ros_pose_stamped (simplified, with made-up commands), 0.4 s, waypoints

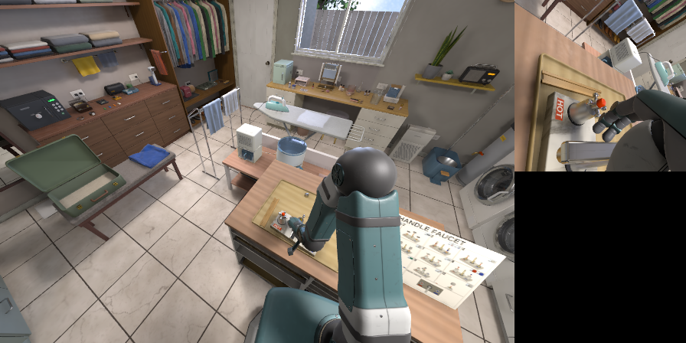R 419 143 154, 13 -16 -98, 81 59 2, 60, tips 15 9 124, 24 84 125, 6 85 125. Base. Camera 17 199 941, 66 22 -71, 32 -95 0
pose: {position: {x: 0.4193, y: 0.1432, z: 0.1543}, orientation: {x: 0.451, y: 0.887, z: -0.040, w: 0.096}}
gripper: {position: 0.0601}
thumb: {thumb_x: 0.0147, thumb_y: 0.0092, thumb_z: 0.1245}
index: {index_x: 0.0241, index_y: 0.0841, index_z: 0.1254}
middle: {middle_x: 0.0063, middle_y: 0.0846, middle_z: 0.1252}
base: {forward: 0.0000, left: 0.0000, turn_left: 0.000}

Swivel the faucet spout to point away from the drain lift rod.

pose: {position: {x: 0.4160, y: 0.1365, z: 0.1551}, orientation: {x: 0.428, y: 0.895, z: -0.052, w: 0.113}}
gripper: {position: 0.0598}
thumb: {thumb_x: 0.0149, thumb_y: 0.0085, thumb_z: 0.1243}
index: {index_x: 0.0240, index_y: 0.0845, index_z: 0.1253}
middle: {middle_x: 0.0062, middle_y: 0.0847, middle_z: 0.1251}
